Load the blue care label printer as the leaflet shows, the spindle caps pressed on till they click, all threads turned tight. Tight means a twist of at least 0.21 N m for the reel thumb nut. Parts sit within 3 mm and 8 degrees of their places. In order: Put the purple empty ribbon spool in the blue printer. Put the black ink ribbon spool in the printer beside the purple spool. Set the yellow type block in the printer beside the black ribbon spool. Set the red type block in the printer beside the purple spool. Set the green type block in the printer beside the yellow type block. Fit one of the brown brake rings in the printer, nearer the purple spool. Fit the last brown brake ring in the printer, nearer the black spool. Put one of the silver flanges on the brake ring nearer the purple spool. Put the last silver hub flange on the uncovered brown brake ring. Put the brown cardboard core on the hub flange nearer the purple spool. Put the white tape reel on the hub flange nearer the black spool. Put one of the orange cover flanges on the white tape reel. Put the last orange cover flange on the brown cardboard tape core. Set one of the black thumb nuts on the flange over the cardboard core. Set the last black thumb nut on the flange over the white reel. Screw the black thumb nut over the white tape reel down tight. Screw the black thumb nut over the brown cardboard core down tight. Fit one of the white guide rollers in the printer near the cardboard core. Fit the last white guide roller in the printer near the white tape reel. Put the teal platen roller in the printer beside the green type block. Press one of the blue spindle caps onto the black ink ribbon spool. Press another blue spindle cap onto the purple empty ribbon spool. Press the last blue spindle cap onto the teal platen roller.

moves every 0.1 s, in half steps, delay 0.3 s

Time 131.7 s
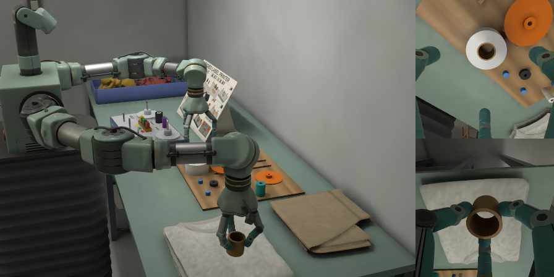C523 R523671493500600500403500526038t500474646i522513647m475514646e452613497 L494674666500600500600500506120t500568647i559466646m441466647e436620707

hold
L495534503
L497568503
L495600505
L497604505
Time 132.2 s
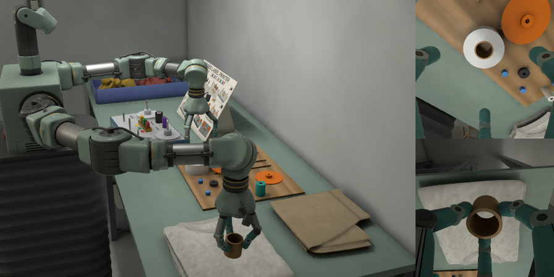C523 R522671492500600500404500527038t500474646i522513647m475514646e450613496 L495674665500600500600500505120t500568647i559466646m441466647e437620706

L497588503
L497564503
L496536501
hold
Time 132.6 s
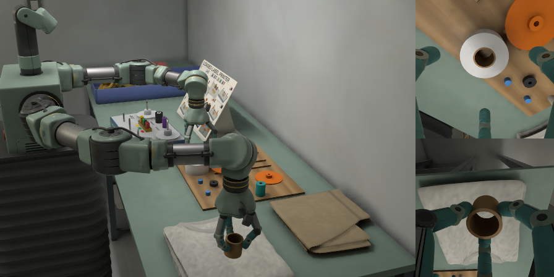C523 R522671492500600500404500526038t500474646i522513647m475514646e451613496 L495686666500600500600500505120t500568647i559466646m441466647e437628707

hold
hold
L498498501
hold
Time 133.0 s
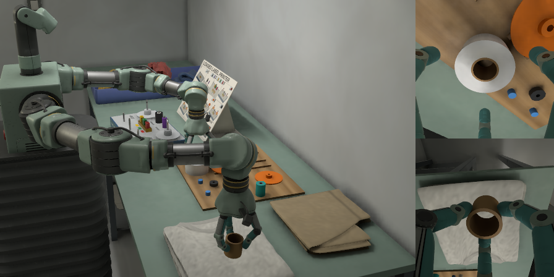C523 R522671492500600500404500526038t500474646i522513647m475514646e451613496 L495695666500600500600500505120t500568647i559466646m441466647e436634706

Rt500510496i488492495m511493496
hold
hold
L498498499
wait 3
R490488522 L496508501t500496500i496502500m503502500
